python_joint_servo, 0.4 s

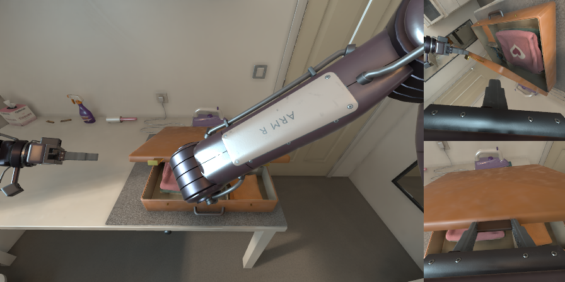R joints 134 -1 -120 118 -66 -19 28, 498 13 312, 77 0 -64, -1 -100 0, 60. L joints 128 96 -120 98 -59 51 -89, 472 359 358, 36 -82 -45, 52 57 -64, 0. Torso joints 765. Base. Head 0 40. Camera 139 4 705, 76 0 -65, 0 -100 0
right.servo_j([2.345, -0.025, -2.095, 2.065, -1.151, -0.330, 0.481])
right.gripper.move(0.060)
left.servo_j([2.239, 1.684, -2.087, 1.715, -1.031, 0.887, -1.558])
left.gripper.move(0.000)
torso.move(0.765)
base.move(0.000, 0.000, 0.000)
head.move(0.001, 0.702)

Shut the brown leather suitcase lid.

right.servo_j([2.339, -0.025, -2.095, 2.064, -1.150, -0.327, 0.479])
right.gripper.move(0.050)
left.gripper.move(0.003)
